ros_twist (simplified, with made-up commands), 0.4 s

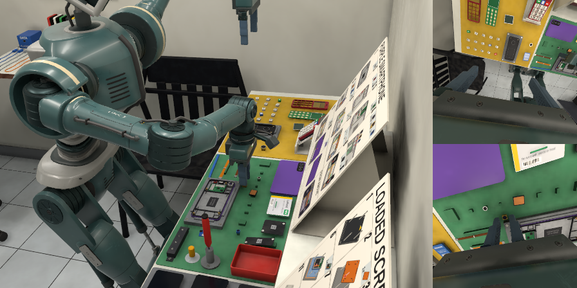R 422 8 29, 0 0 -100, -1 -100 0, 20. L 365 337 320, 0 0 -100, 0 -100 0, 110. Base. Camera 698 -992 759, -28 81 -51, 95 29 -7

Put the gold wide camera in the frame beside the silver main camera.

right_twist: {linear: {x: 0.004, y: -0.001, z: -0.027}, angular: {x: 0.00, y: 0.00, z: 0.00}}
right_gripper: {position: 0.020}
left_twist: {linear: {x: 0.000, y: 0.000, z: 0.000}, angular: {x: 0.00, y: 0.00, z: 0.00}}
left_gripper: {position: 0.110}
cmd_vel: {linear: {x: 0.000, y: 0.000}, angular: {z: 0.000}}
